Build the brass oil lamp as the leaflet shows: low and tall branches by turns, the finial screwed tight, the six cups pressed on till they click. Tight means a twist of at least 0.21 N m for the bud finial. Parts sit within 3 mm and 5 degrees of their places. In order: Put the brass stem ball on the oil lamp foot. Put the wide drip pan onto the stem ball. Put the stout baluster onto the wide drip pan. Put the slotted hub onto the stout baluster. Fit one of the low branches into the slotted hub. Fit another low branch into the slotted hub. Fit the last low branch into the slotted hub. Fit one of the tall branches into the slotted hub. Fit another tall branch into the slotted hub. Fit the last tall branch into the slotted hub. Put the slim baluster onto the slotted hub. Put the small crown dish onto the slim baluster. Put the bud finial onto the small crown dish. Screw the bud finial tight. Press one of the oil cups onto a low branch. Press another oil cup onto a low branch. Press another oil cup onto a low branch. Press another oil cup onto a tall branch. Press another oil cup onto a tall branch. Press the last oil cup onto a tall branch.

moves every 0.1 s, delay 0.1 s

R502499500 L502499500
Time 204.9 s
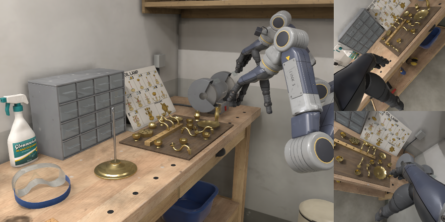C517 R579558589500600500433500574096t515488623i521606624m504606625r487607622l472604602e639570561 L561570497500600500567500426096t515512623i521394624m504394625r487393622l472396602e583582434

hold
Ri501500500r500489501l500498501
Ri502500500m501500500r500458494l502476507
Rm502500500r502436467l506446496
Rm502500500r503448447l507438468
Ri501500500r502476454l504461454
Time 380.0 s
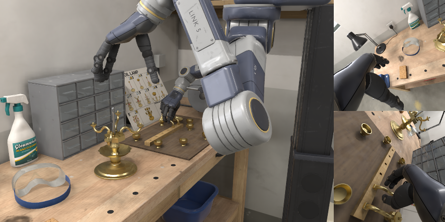C517 R496622626480597511450499413021t515529625i523565626m506565626r490540566l479540559e582545615 L475534424500600500596500473096t515512623i521394624m504394625r487393622l472396602e526547383

hold
R501500499t500504500i500496500m500496500
Rt500506500i500494500m500494500
R502500499t500506500i500494500m500494500
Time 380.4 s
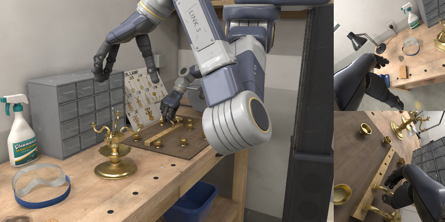C517 R496622626480597511450499413015t515532625i523562626m506562626r490540566l479540559e582545615 L475534424500600500596500473096t515512623i521394624m504394625r487393622l472396602e526547383

Rt500506499i500494499m500493499
Rt500506499i500494499m500494499
Rt500503500i500494500m500494500
Rt500503499i500499500m500499499
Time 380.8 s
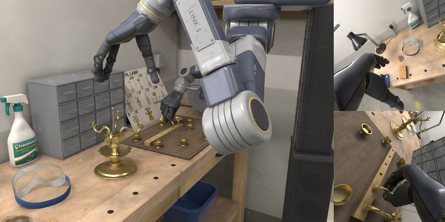C517 R496622626480597511450499413006t515535625i524556626m506556626r490540566l479540559e582545615 L475534424500600500596500473096t515512623i521394624m504394625r487393622l472396602e526547383

Rt501508498i499498499m500498498r500501498l500500499
Rt501512496i499497498m500497497r500500497l500500497
Ri499496498m500495498
Ri499494498m500494498r500500497
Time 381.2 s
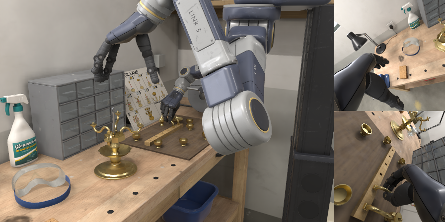C517 R496622626480597511450499413005t515537624i524557626m507557625r490540564l479540557e582546615 L475534424500600500596500473096t515512623i521394624m504394625r487393622l472396602e526547383

Rr500500497l501500498
Rl501501498
Rr500500497l501501498
Rl500500498
Rr500500497l500500498
hold
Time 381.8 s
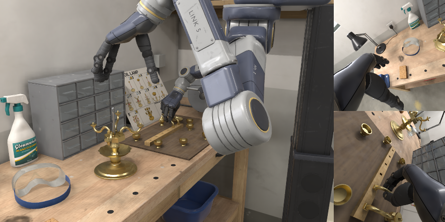C517 R496622626480597511450499413005t515536624i524556626m507556626r491540559l479540553e582546615 L475534424500600500596500473096t515512623i521394624m504394625r487393622l472396602e526547383

Rr500501498l500501498
R501495500
R501489499
R501483499t502511497m499494497r499501499l500501499
R500480498500499500500
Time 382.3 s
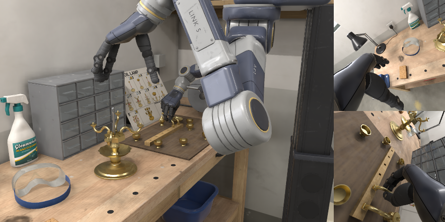C517 R496619626480597511450499413005t515536624i524556626m507556626r491541557l479541552e583544616 L475534424500600500596500473096t515512623i521394624m504394625r487393622l472396602e526547383

R494476487500497500500
R487471474500495500500r500502499e497485507
R481468464500493500500e493482508
R478466458500491501500e487483508
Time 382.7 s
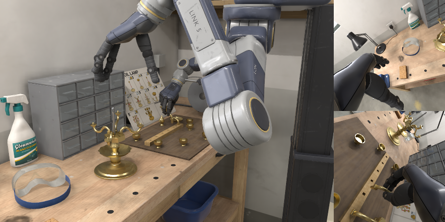C517 R492608618479597510455500411005t516536625i524556626m507556625r490542556l478542551e582538618 L475534424500600500596500473096t515512623i521394624m504394625r487393622l472396602e526547383

R477464456500490501500e481482508
R476464455500490500500e476483507
R476465455500490500500e472483506
R477466455500489501500e469484504
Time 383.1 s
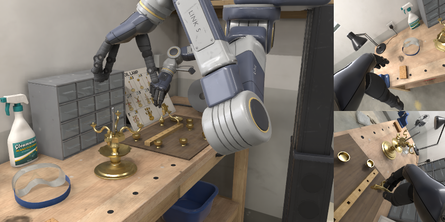C517 R482593599478597507469500405005t516536625i524556626m507556625r490543556l478542551e572530621 L475534424500600500596500473096t515512623i521394624m504394625r487393622l472396602e526547383

R477466455500488501500e464486501
R477466455500488501500e462483499
R476467455500488501500e459483496
R476467454500488501500e456485492
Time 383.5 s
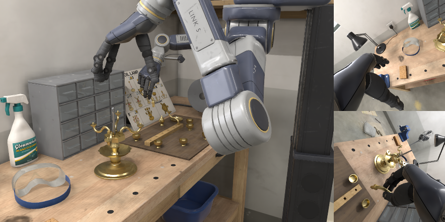C517 R471578579476597504486500401005t516536625i524556626m507556625r490543556l478542551e556522621 L475534424500600500596500473096t515512623i521394624m504394625r487393622l472396602e526547383

R476468454500488500500e454485488
R476469454500488500500e454485484
R476469453499488501500e454484480
R476469454499488501500e454486475
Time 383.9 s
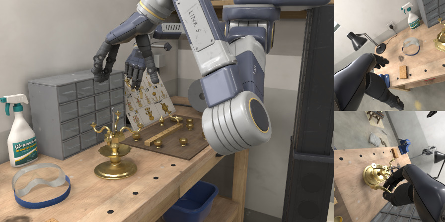C517 R460564558476597499505500400005t516536625i524556626m507556625r490543556l478542551e536515614 L475534424500600500596500473096t515512623i521394624m504394625r487393622l472396602e526547382

R476470453500488501500e456487470
R476471452500488501500e456485465
R475477451500489501500e458488460
R474483450500489501500e460491454
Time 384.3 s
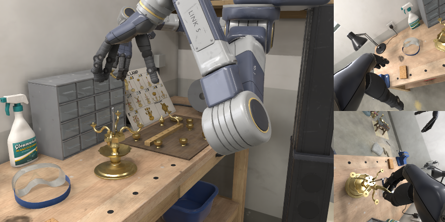C517 R449552536475597494523500403005t516536625i524556626m506556625r490543556l478542551e516509598 L475535424500600500596500473096t515512623i521394624m504394625r487393622l472396602e526547383

R476499454500490501500e463500452
R480518461500491501500e472509457
R488538475500491501500e483521468
R495552490499491501500e490527479
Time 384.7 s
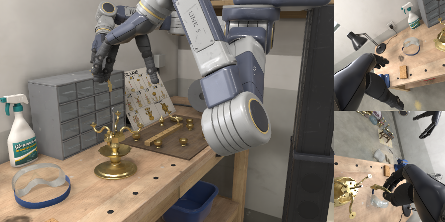C517 R439555516476597491538500407005t516536625i524556626m506556625r490543556l478542551e504513580 L475535424500600500596500473096t515512623i521394624m504394625r487393622l472396602e526547383

R500558499499493501500t500511496m499495498e494530486
R501556502500494501500e499528488
R502546501e500522490
R502534500500499501500
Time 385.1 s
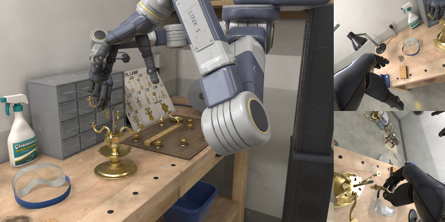C517 R438580515477597488547500412005t515536624i524556626m506556626r490543556l478542551e503524575 L475535424500600500596500473096t515512623i521394624m504394625r487393622l472396602e526547382

R502521500
R502512501
R502505502
hold
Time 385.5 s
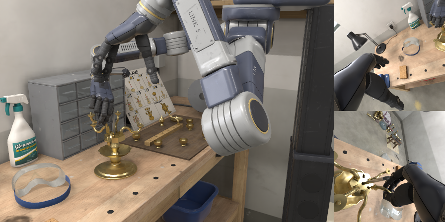C517 R438589515476596488548500412005t515536624i524556626m506556626r490543556l478542551e503528574 L475535424500600500596500473096t515512623i521394624m504394625r487393622l472396602e526547383

hold
hold
hold
hold
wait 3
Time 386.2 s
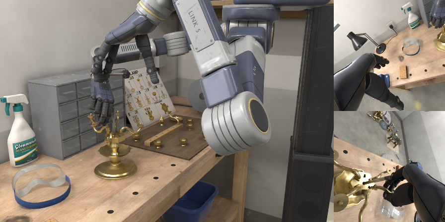C517 R438589515476596488548500412005t515536624i524556626m506556626r490543556l478542551e503528574 L475535424500600500596500473096t515512623i521394624m504394625r487393622l472396602e526547383

R503501502498500500500
R504503502497500500500
R503502502
R502500501499500500500
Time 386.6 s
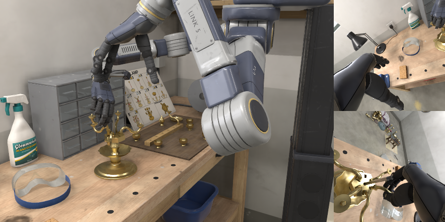C517 R439590516476596485548498412005t515536624i524556626m506556626r490543556l478542551e504529575 L475535424500600500596500473096t515512623i521394624m504394625r487393622l472396602e526547383

hold
hold
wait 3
R502500501
R502502501
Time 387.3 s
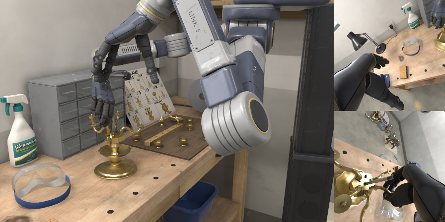C517 R439590515477596485548497412005t515536624i524556626m506556626r490543556l478542551e504530575 L475535424500600500596500473096t515512623i521394624m504394625r487393622l472396602e526547383

hold
R501501500
hold
hold
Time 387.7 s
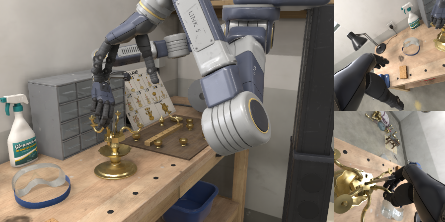C517 R439591515477596485548497412005t515536624i524556626m506556626r490543556l478542551e504530574 L475535424500600500596500473096t515512623i521394624m504394625r487393622l472396602e526547383

R502499501
R502499501500500500500
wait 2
R502502501
R502506501
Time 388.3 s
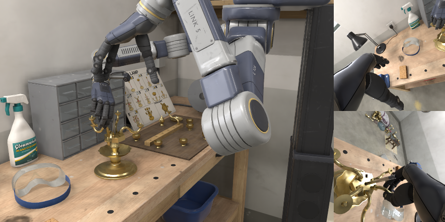C517 R439592515477596485548497412005t515536624i524556626m506556626r490543556l478542551e504531574 L475535424500600500596500473096t515512623i521394624m504394625r487393622l472396602e526547383

R502507501
R502506501
hold
R502501500
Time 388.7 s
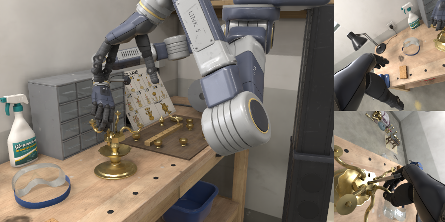C517 R439594515477596485548497412005t515536624i524556626m506556626r490543556l478542551e504532573 L475535424500600500596500473096t515512623i521394624m504394625r487393622l472396602e526547383

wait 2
Rt501508498i499496498m500496498
R502501501t501503499i500499499m500499499
Rt500499500i500501500m500501500
Rt500498500i500502500m500502500
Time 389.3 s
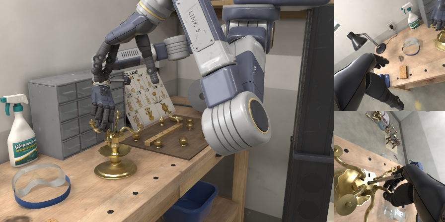C517 R439595515477596485548497412006t514536624i524556625m506557626r490543556l478542551e504532573 L475535424500600500596500473096t515512623i521394624m504394625r487393622l472396602e526547383

R502499501t500497500i500504500m500504500
R502497501t500496500i500505500m500505500
R503492501i500505500m500505500r500498504l500498504
R504487502r500499504l500499503
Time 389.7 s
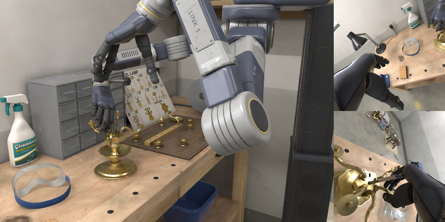C517 R439594515477596485548497412014t514532624i524561625m506561626r490543556l478542551e504532574 L475535424500600500596500473096t515512623i521394624m504394625r487393622l472396602e526547383

R504487503t501499500r500498507l501498506
R504489503l500499503
R503493502r500500504l500500503
Rr500500502l500500502
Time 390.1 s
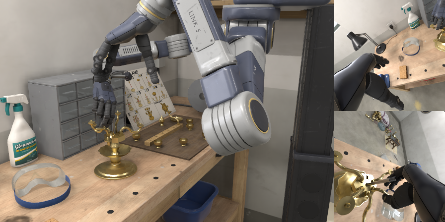C517 R440589516477596485548497412017t515531624i524563625m506563626r490541563l478540557e505530576 L475535424500600500596500473096t515512623i521394624m504394625r487393622l472396602e526547383

Rr500500502
hold
R502499501500501500500t500498500i500502500m500502500r500500502l500500501
R501496503500503500500
R498493507501506500500e501493506
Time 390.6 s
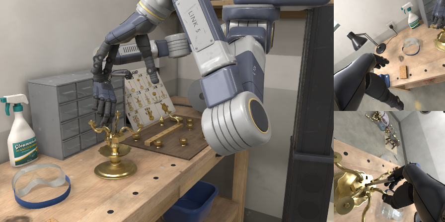C517 R440589516477596485546497411019t515530624i524564625m506564626r490541566l478540559e505530577 L475535424500600500596500473096t515512623i521394624m504394625r487393622l472396602e526547383

R494490515502512500500l501499501e503489512
R492488523503517499500
R491487529504522499500
R493488533505525499500
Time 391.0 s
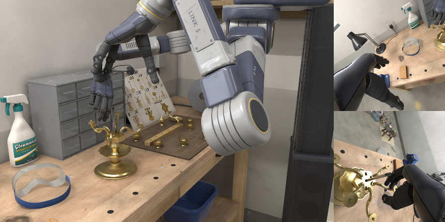C517 R436585524476597494527501404021t515529624i524565625m506565626r490541566l479539560e508525585 L475535424500600500596500473096t515512623i521394624m504394625r487393622l472396602e526547383

R499490535505527498500
R506494534505527497500e518485527
R511496533504527497500e518480526
R513498532504527497500
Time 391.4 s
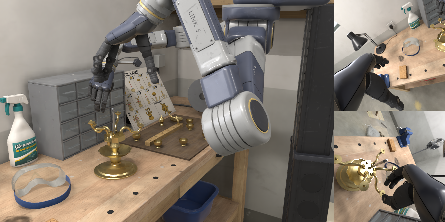C517 R436582540480597511487508401021t515529624i524565625m506565626r490541566l479539560e516518597 L475535424500600500596500473096t515512623i521394624m504394625r487393622l472396602e527547383

R514500530504527496500
R514500529503528496500
R514500528503528495500e513478511
R514501528502527495500e510476507
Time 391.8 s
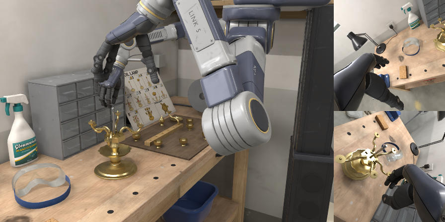C517 R442582553492597522449515416021t515529624i524565625m506565626r490541566l479539560e523509604 L475535424500600500596500473096t515512623i521394624m504394625r487393622l472396602e526547383

R515501527502527495500
R515501527501527495500
R515501527501527495500
R515502527500528494500e506483501
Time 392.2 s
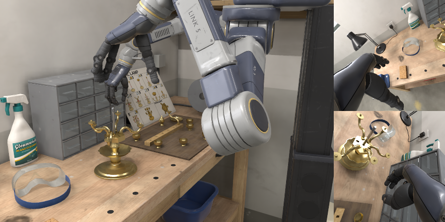C517 R448582565509597524421522443021t515529624i524565625m506565626r490541566l479539560e527501607 L475535424500600500596500473096t515512623i521394624m504394625r487393622l472396602e526547382

R515502526500528494500e505484500
R515503526499527494500e504488500
R515503527499527495500
R516502527499527495500
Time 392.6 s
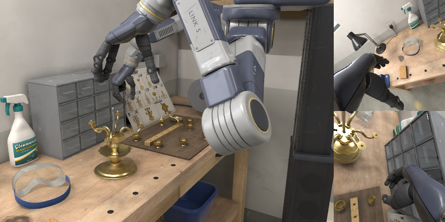C517 R455584577527595516407529480021t515529624i524565625m506565626r490541566l479539560e530494608 L475535424500600500596500473096t515512623i521394624m504394625r487393622l472396602e526547383

R517503527498527495500
R516504527497528495500e507496503
R516504527497528496500e507496503
R517504526497527496500e511504508
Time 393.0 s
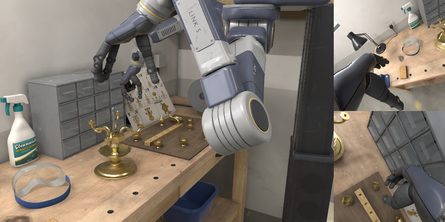C517 R462585588537593499409536519021t515529624i524565625m506565626r490541566l479539560e534492609 L475535424500600500596500473096t515512623i521394624m504394625r487393622l472396602e526547383

R518504526496526496500e514511511
R518505526496527497500
R518506527496527498500
R519507527495527498500
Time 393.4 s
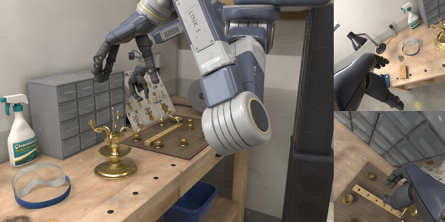C517 R469587599536590478425543551021t515529624i524565625m506565626r490541566l479539560e541495614 L475535424500600500596500473096t515512623i521394624m504394625r487393622l472396602e526547382

R520508526495527498500e514503507
R521508526495527498500e514502506
R521508526495527499500e517504507
R522510525495527500500e519507508
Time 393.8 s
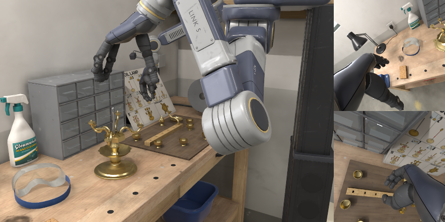C517 R477591610525587458453549573021t515529624i524565625m506565626r490541566l479539560e548497618 L475535424500600500596500473096t515512623i521394624m504394625r487393622l472396602e526547383

R522511525495527501500e519507507
R523513525495527501500e520506506
R524515524495527501500
R525516524496527502500
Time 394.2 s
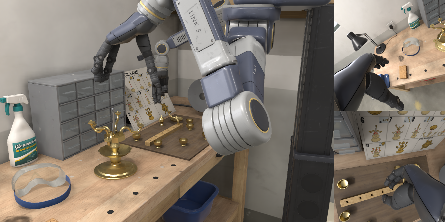C517 R485596621503583444486555582021t515529624i524565625m506565626r490541566l479539560e558500621 L475534424500600500596500473096t515512623i521394624m504394625r487393622l472396602e526547383

R526517524496527503500
R526518523496526503500
R526519523496525503500e526521504
R525519522497524503500
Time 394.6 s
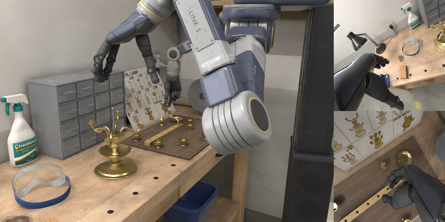C517 R495604632477579443516561578021t515529624i524565625m506565626r490541566l479539560e569507623 L475534424500600500596500473096t515512623i521394624m504394625r487393622l472396602e526547383

R519516516498519503500
R513513511499513502500
R507509505499508501500
R503506501500505501500
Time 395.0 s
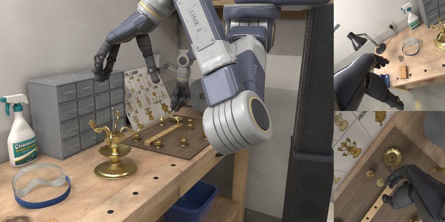C517 R502611639460576449533564569021t515529624i524565625m506565626r490541566l479539560e575512623 L475534424500600500596500473096t515512623i521394624m504394625r487393622l472396602e526547383

R502503499
hold
hold
hold
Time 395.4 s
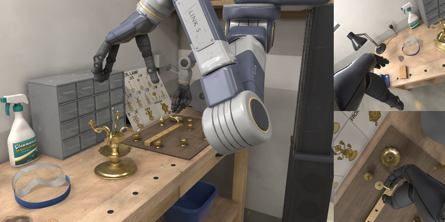C517 R502612639458576450535565568021t515529624i524565625m506565626r490541566l479539560e576512623 L475534424500600500596500473096t515512623i521394624m504394625r487393622l472396602e526547383

hold
hold
R499500499
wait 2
R501499499
